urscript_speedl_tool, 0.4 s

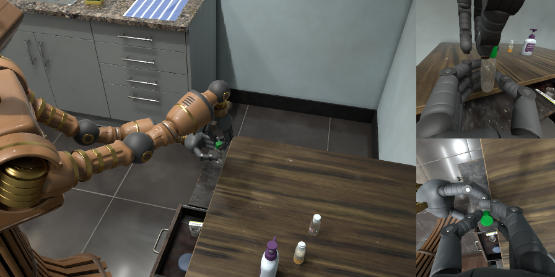R 30 1065 1162, 1 100 1, 92 -1 -39, 11, tips 0 -14 144, 23 -2 142, 0 16 147, -23 13 146. L 24 1122 1156, 80 0 -59, -59 0 -80, 19, tips 0 23 144, 23 -14 146, 0 -14 146, -23 -12 146. Camera 1931, -1 67 74, 100 1 0

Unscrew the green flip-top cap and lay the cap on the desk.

speedl(in_tool([-0.013, -0.019, -0.002, 0.02, 0.01, -1.91]), a=5) # right
rq_move(255) # right
set_thumb([0.000, 0.000, 0.000]) # right
set_index([0.000, 0.000, 0.000]) # right
set_middle([0.000, 0.000, 0.000]) # right
set_ring([0.000, 0.000, 0.000]) # right
speedl(in_tool([0.000, 0.000, 0.000, 0.00, 0.00, 0.00]), a=5) # left
rq_move(246) # left
set_thumb([0.000, 0.000, 0.000]) # left
set_index([0.000, 0.000, 0.000]) # left
set_middle([0.000, 0.000, 0.000]) # left
set_ring([0.000, 0.000, 0.000]) # left
